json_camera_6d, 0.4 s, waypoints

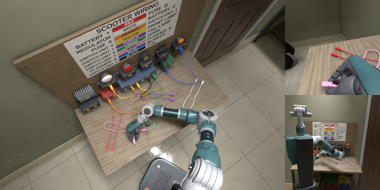R -53 276 1061, 7 89 44, -99 10 -5, 0, tips 16 36 125, 16 57 126, 7 45 63, -10 41 57, -22 41 51. Base. Camera 1127, 0 -34 -94
{"arm": {"position": [-0.053, 0.276, 1.061], "rotation": [0.086, 0.437, -0.895, -0.994, 0.101, -0.046], "gripper": 0.000, "thumb": [0.016, 0.036, 0.125], "index": [0.016, 0.057, 0.126], "middle": [0.007, 0.045, 0.063], "ring": [-0.010, 0.041, 0.057], "little": [-0.022, 0.041, 0.051]}, "base": [0.000, 0.000, 0.000]}

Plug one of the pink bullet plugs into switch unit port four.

{"arm": {"position": [-0.051, 0.256, 1.040], "rotation": [-0.049, 0.436, -0.899, -0.998, -0.049, 0.030], "gripper": 0.000, "thumb": [0.016, 0.051, 0.121], "index": [0.018, 0.041, 0.121], "middle": [0.007, 0.045, 0.062], "ring": [-0.011, 0.041, 0.057], "little": [-0.021, 0.041, 0.051]}, "base": [0.000, 0.000, 0.000]}
